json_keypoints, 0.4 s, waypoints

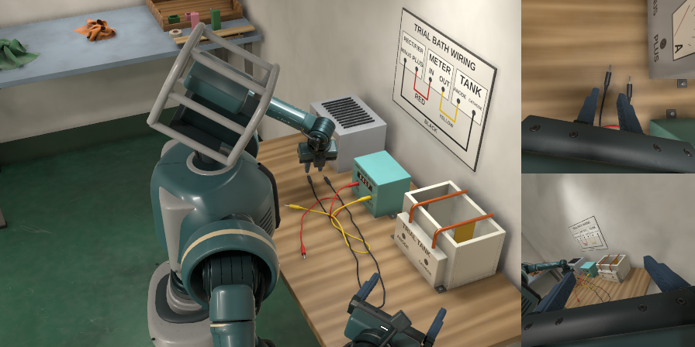R 337 -357 437, 60 80 -7, 78 -60 -16, 110. L 333 528 79, -3 42 -91, 100 5 -1, 30. Base. Camera 43 -1089 1250, 6 81 -59, 100 -9 -2
{"right": {"points": [265.2, -452.6, 445.8, 286.6, -317.9, 447.7, 388.1, -396.4, 427.1]}, "left": {"points": [336.3, 478.1, 188.5, 357.6, 529.5, 79.3, 307.8, 526.8, 79.7]}, "base": [0.0, 0.0, 0.000]}

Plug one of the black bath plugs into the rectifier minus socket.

{"left": {"points": [335.0, 483.6, 180.9, 352.1, 534.8, 71.7, 310.3, 532.3, 72.1]}, "base": [-0.1, -0.1, 0.000]}
